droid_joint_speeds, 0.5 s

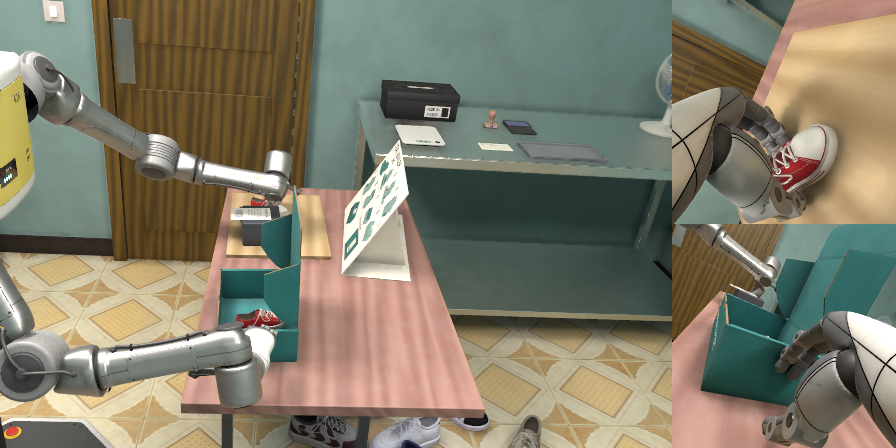R joints 24 23 -5 78 92 -78 -63, 621 -165 48, -3 56 -83, 30 80 53, 49, tips 13 18 134, 25 83 135, 6 84 135, -12 85 132. L joints 36 33 -18 48 -2 -87 67, 641 608 31, -35 13 -93, -34 -94 0, 49, tips 13 -19 134, 24 -85 135, 7 -82 135, -11 -82 131. Torso joints 809. Base. Camera 666 -1244 922, 9 89 -45, 99 -6 8

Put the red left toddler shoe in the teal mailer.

[0.00, 0.00, 0.00, 0.00, 0.00, 0.00, 0.00, 0.52, 0.000, 0.000, 0.000, 0.000, 0.000, 0.000, 0.000, 0.000, 0.000, 0.000, 0.000, 0.000, 0.00, 0.00, 0.00, 0.00, 0.00, 0.00, 0.00, 0.84, 0.000, -0.013, -0.001, 0.001, 0.003, 0.000, 0.000, 0.015, -0.001, 0.000, 0.018, 0.000, 0.000, 0.000, 0.000, 0.000]
